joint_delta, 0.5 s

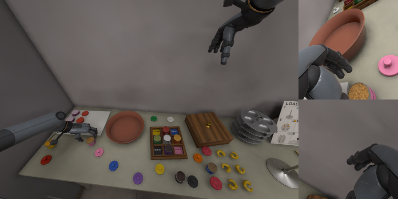R joints 85 70 -40 89 -103 96 -145, 577 -186 578, 0 0 -100, 100 0 0, 96, tips 17 -13 122, 29 106 123, 6 107 125, -18 107 121. L joints -5 85 -23 97 121 -44 -72, 422 447 80, 0 -1 -100, -56 83 0, 61, tips 17 -8 124, 27 -86 125, 6 -86 125, -13 -40 66. Torso joints 812. Base. Camera 132 13 724, 73 10 -67, 14 -99 0

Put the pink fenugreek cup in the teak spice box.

R501499499499499500500500 L505488493486490494492499t500499500i500501500m500501500r500500500
